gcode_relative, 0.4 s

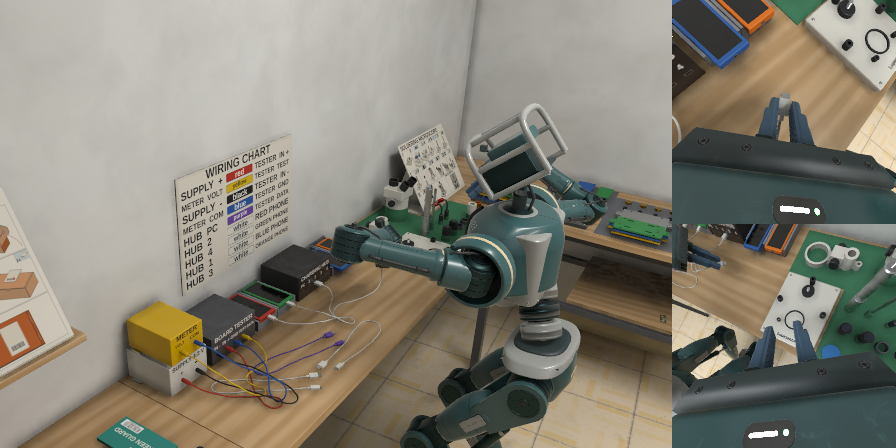R 292 -390 259, 54 40 -74, 59 -81 -1, 26. L 430 -35 101, 35 -56 -75, -85 -53 0, 16. Base. Camera -373 1605 1087, 46 -78 -43, -85 -53 4

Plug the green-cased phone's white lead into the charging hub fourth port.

T2 G91 G1 X48.1 Y30.9 Z-7.8 A-0.1 B0.0 C25.9 S0.0
